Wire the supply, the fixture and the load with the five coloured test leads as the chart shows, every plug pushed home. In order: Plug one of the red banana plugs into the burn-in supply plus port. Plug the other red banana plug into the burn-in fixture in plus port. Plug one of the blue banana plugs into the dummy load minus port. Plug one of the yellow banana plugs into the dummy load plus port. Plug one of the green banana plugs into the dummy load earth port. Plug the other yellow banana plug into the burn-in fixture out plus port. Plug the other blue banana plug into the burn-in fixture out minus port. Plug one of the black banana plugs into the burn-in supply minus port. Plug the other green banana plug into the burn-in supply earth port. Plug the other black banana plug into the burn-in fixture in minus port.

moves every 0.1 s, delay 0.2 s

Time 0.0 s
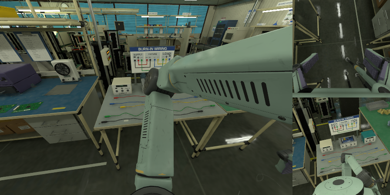C536 R564553249547588503503502400120e512540324

hold
B501499501
B504495505
B509489511
B514482517
B519477522
B523473526
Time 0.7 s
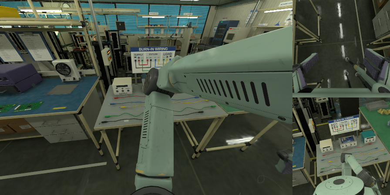C536 R564553249548588504503502400120e512540325

B527469531
B530465534
B532462537
B535460540
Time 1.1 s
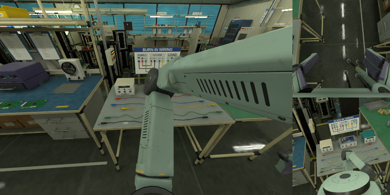C536 R564553249547588504503502400120e512540324

B537458542
B538457543
B537457543
B537457543
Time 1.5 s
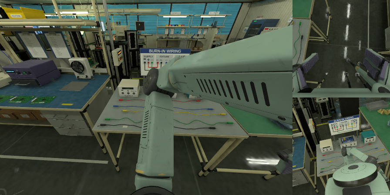C536 R564553249547588503503502400120e512540326

B536458542
B534460539
B531464536
B528467533
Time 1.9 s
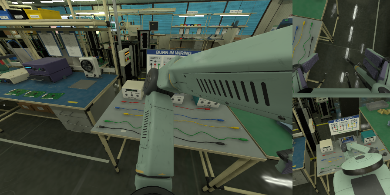C536 R564553249547588503503502400120e512540326

B525471529
B521474525
B517479520
B512485515
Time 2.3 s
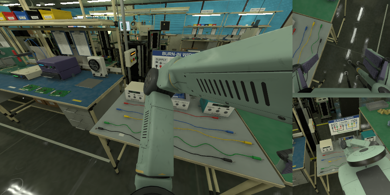C536 R564553249547588503503502400120e512540325

B508491509
hold
hold
hold
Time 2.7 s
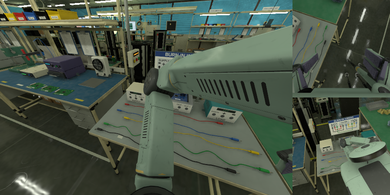C536 R564553249547588503503502400120e512540324

hold
hold
R498503511500496501460e482502503
R495507524499492501460e465506505
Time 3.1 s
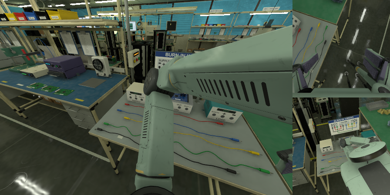C536 R564553249547588503503502400120e512540324

R491511539498487502460e447512506
R489514548498483503460e440514503
R488516553498481504460e433513496
R489515553498481504460e435508489
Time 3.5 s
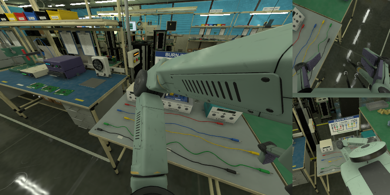C536 R563556258546589507513501401107e500543326

R488515554499481503460e442507485
R488515555499480503460e454510487
R487516554499480503460e456505482
R487515552498481503460e463503482
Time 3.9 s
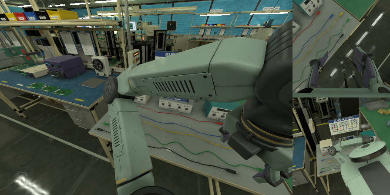C536 R557563283537592517542500409066e469549322

R485515550499480503500e470504485
R484516547499480502500e477507488
R482516545499480502500e473496479
R480515542499480502500e474493478
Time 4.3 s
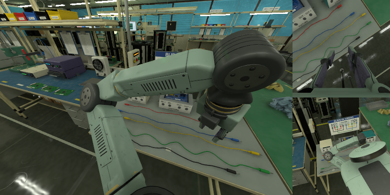C536 R552570303527594523565499424030e456551316

R478515538500480502500
R477516536500479501500
R476516534500479500500
R475515529500480500500
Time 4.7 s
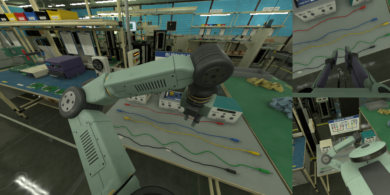C536 R543576320518595527584500445022e447551308

R473516527500480500500
R471515524500481500500
R469515521500480499500
R469515519500480499500
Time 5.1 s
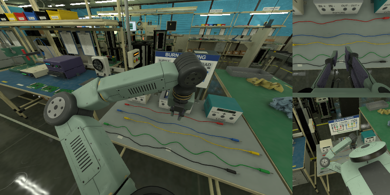C536 R533583332510595530596499471022e440553303

R469516518500480499500
R468516519500480499500e485510486
R469515520501481499500
R469516522501480499500
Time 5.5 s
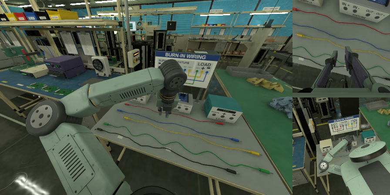C536 R521589339504595531600497496022e435555298

R471515523501480499500
R471516524501480499500
R472516526501480499500
R473516528501481499500
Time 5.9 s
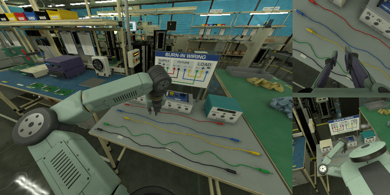C536 R509595348497595532597495524022e430558293

R474515530501481499500
R474516532501480499500
R475516533502480500500
R476516534502481500500
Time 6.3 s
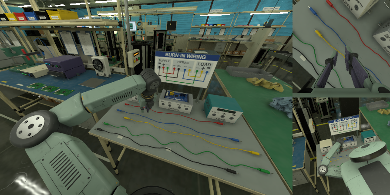C536 R496602361489595530585493553022e430560293

R477516535502481500500
R478516536502480499500
R478516537503480499500
R478515537503481500500
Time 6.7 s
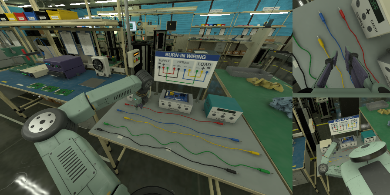C536 R487608373482594528569492572022e432562296

R478515536502481500500
R480514533502483500500
R484512527502486500500
R489508520502490500500
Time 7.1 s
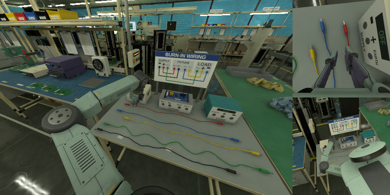C536 R478615388475594524547490588022e437565303

R495504511
R499501504501498500500
hold
hold
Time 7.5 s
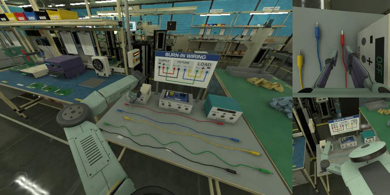C536 R472619397472594521533488594022e441567308

R493502504500500500500
R486505507500498500500
R481510510
R483512509500498499500
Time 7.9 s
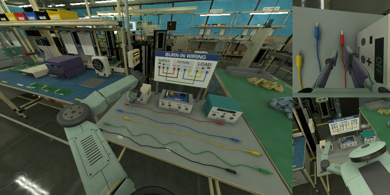C536 R471619398472594521532488594022e440567308

R487513507
R493511504
R498507502
hold
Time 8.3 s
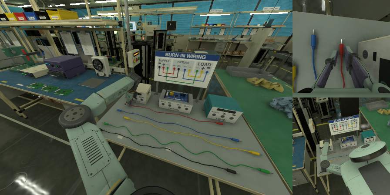C536 R465624401472594520529488595022e440570309

hold
R499504500500499501490
R499504500500499501490
R499504500499500501490
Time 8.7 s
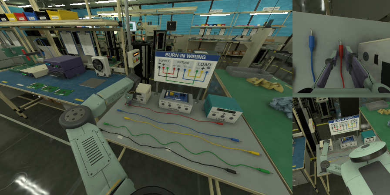C536 R464624402472594521529487595021e440570309

R499504499499500500482
hold
hold
hold
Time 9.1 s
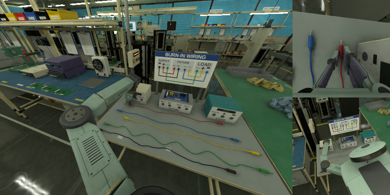C536 R465624402473594521529487595013e440570309

hold
R502492497499503501500e500499500
R506481496498506501500
R507474496499511502500
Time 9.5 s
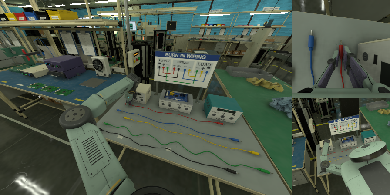C536 R465624401472594521530488595012e440570308

R506477495499516502500
R504482495499519502500
R504484496499519501500
R503484497499519502500
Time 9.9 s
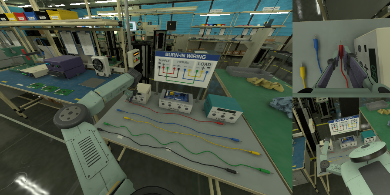C536 R467614400475593525549490587012e439566306

R503484496499519502500
R503486496499519502500
R503488496499519502500
R504490496499519502500
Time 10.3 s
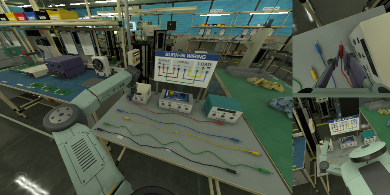C536 R468608398479593530570492571012e436563302

R504492496499520502500
R503495495499520502500
R503498495499519503500
R504501496499519503500
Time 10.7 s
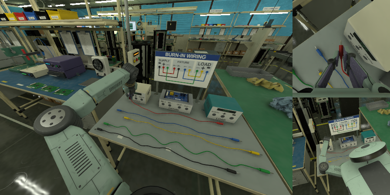C536 R470605397485593534586495551012e434562300

R504503496499519504500
R503507495500519504500
R503509495500518504500
R503512495499519504500
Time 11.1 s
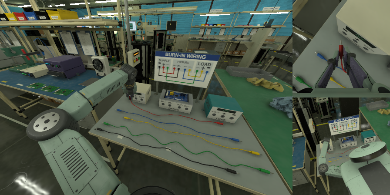C536 R471605394490592537597501523012e431564296

R504513496499519504500
R504514497499519504500
R504514498500519504500
R505513502500518504500
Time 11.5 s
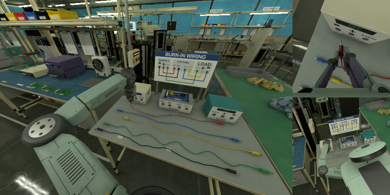C536 R473611393495592538600507496012e429567294

R506511506500517504500
R506509511499514504500
R505507513500510503500
R503503509500505501500
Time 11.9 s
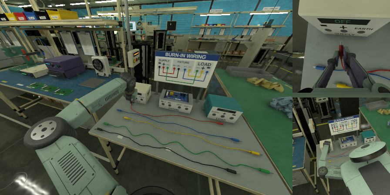C536 R475615395498592538595513473012e429570295

hold
hold
hold
hold
R501500502
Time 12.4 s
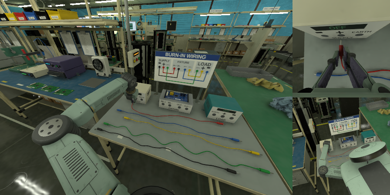C536 R476616397499592538594514468012e430570297

R502499504499500501500
R502499506498500501500
R501499506498500501500
R502500506
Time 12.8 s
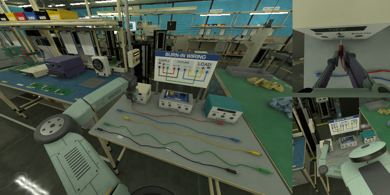C536 R476616399498593537594514468012e431570298

R502500505
R502500506
R502500507
R503500509
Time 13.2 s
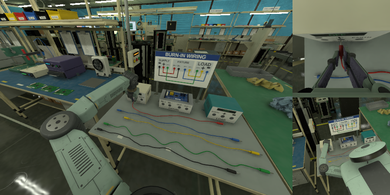C536 R477616400498594535594514468012e433569301

R504500510
R501500500501500500500
hold
hold
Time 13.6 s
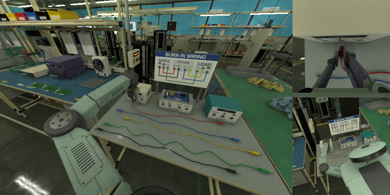C536 R477616401497594534594514468012e434569302

R499500500501500499500
hold
hold
hold
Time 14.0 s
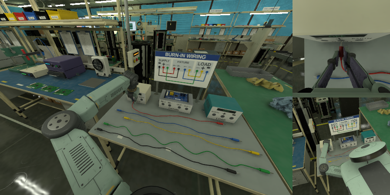C536 R477616401498593536594514468012e433570301

R501499500
R501497499
R501497499
R501498502
R502500505
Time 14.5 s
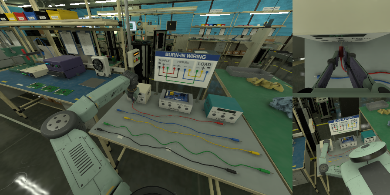C536 R477615400498593536594514468012e433569301

R502500506
R502500506501501500500
R502500506
R503500507
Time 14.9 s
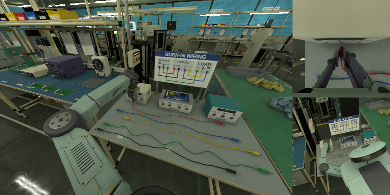C536 R478615402498594535594514468012e435569302

R503500507
R503500507
R504500508
R504500509
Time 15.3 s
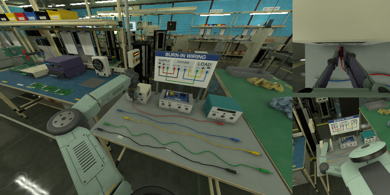C536 R478615404498594535594514468012e436569304

hold
R500500500500500500500
R501500500501500500500
hold
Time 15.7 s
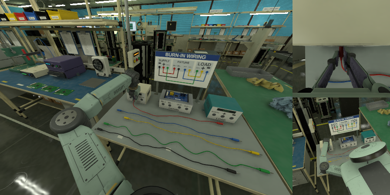C536 R478615405498594535594514468012e437569305

hold
R501500501
hold
R501500501500500499510
R501500501501500499507
hold
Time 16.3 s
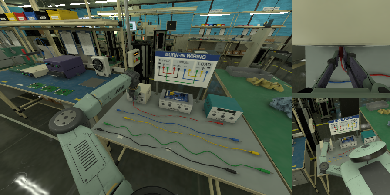C536 R478615405498593535594515468012e437569304

hold
hold
R503494496500501500500
R506485491500503500500
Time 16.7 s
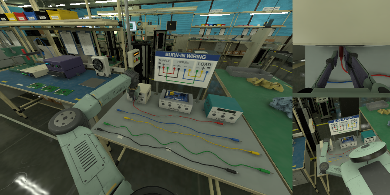C536 R478615405498593536594514468018e436569304

R519483485500508499500
R538489482500514499500
R552495482499518499500
R557497481499520500500
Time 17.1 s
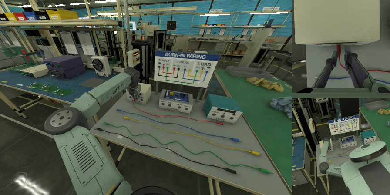C536 R484610401502593536591513461019e436567303

R555496481499520500500
R556496481499520499500
R555497481499519499500
R557498481499520499500
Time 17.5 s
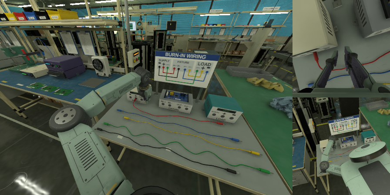C536 R506608393511593534577513438019e440566307

R557498481499520499500
R557499481499520499500
R555501481500519499500
R555502481500519499500
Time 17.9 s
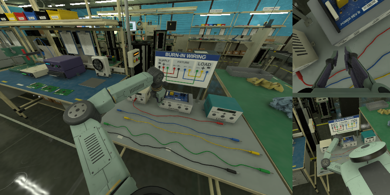C536 R530608385521594528557512419019e448567314

R556504480499519499500e527509520
R556505481499518499500
R555506482500518500500
R555507481500518500500
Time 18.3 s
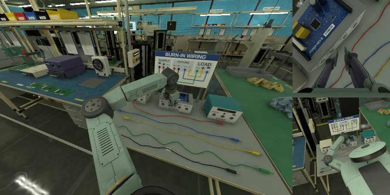C536 R552609377528594521533511406019e459569322

R555508481500518499500
R555509481500518499500
R555510481500517500500
R555510480500517500500
